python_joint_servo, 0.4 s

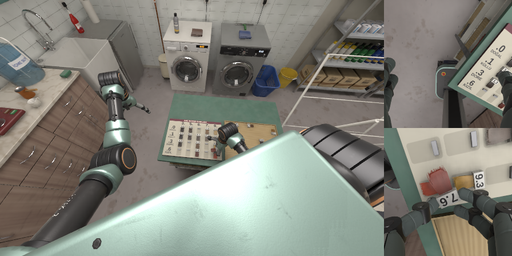R joints -21 14 113 14 -90 44, 306 -292 74, 1 1 -100, 78 -62 0, 20, tips 0 -20 146, 12 20 147, -12 15 145. L joints 44 -17 60 -12 -105 99, 615 92 251, 0 0 -100, 0 -100 0, 126, tips 0 75 145, 12 -74 147, -12 -74 147. Torso joints 945. Base. Head -24 60. Camera 114 -28 830, 45 -20 -87, -41 -91 0
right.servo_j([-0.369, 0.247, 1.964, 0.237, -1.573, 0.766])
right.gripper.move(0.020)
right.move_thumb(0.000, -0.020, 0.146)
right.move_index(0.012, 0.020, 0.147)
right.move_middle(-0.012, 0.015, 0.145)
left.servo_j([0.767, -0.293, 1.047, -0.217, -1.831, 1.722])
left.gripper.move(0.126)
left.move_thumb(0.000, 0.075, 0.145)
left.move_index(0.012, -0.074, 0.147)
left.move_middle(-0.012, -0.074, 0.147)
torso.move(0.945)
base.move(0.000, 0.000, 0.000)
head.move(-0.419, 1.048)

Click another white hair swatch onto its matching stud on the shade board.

right.servo_j([-0.311, 0.124, 1.926, 0.134, -1.608, 0.081])
right.gripper.move(0.005)
right.move_thumb(0.000, -0.016, 0.144)
right.move_index(0.012, 0.015, 0.146)
right.move_middle(-0.012, 0.014, 0.145)
